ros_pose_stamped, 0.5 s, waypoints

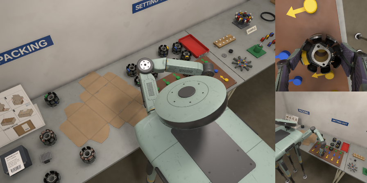R 347 -411 57, 0 0 -100, -96 26 0, 81. Base. Camera -101 362 1225, 48 -31 -82, -55 -84 0
pose: {position: {x: 0.3473, y: -0.4106, z: 0.0565}, orientation: {x: 0.607, y: -0.795, z: 0.002, w: 0.000}}
gripper: {position: 0.0810}
base: {forward: 0.0000, left: 0.0000, turn_left: 0.000}

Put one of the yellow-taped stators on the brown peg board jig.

pose: {position: {x: 0.3460, y: -0.4121, z: 0.0340}, orientation: {x: 0.606, y: -0.796, z: 0.001, w: 0.000}}
gripper: {position: 0.0718}
base: {forward: -0.0002, left: 0.0000, turn_left: 0.000}
